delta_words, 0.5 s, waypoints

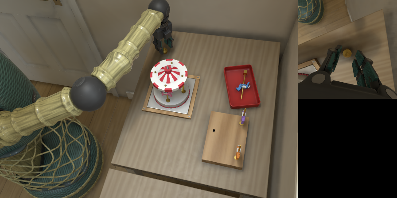R -96 1127 935, -2 100 1, 80 1 60, 43. Camera 1177, -13 86 50, 99 15 0

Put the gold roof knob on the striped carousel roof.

R right 1 down 27 near 1 tipaway 0
